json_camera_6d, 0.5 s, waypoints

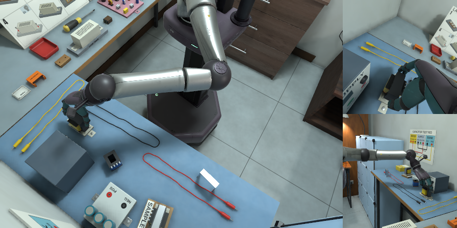R -336 12 850, -18 65 74, -85 -48 21, 77, tips 16 3 125, 24 96 127, 7 95 125, -10 42 57, -22 41 52. Camera 839, 6 -48 -87
{"arm": {"position": [-0.336, 0.012, 0.850], "rotation": [-0.494, 0.592, -0.637, -0.851, -0.481, 0.213], "gripper": 0.077, "thumb": [0.016, 0.003, 0.125], "index": [0.024, 0.096, 0.127], "middle": [0.007, 0.095, 0.125], "ring": [-0.010, 0.042, 0.057], "little": [-0.022, 0.041, 0.052]}}

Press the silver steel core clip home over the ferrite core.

{"arm": {"position": [-0.258, 0.010, 0.802], "rotation": [-0.512, 0.514, -0.688, -0.827, -0.511, 0.234], "gripper": 0.096, "thumb": [0.015, -0.011, 0.124], "index": [0.024, 0.104, 0.125], "middle": [0.007, 0.105, 0.125], "ring": [-0.010, 0.040, 0.064], "little": [-0.021, 0.039, 0.059]}}
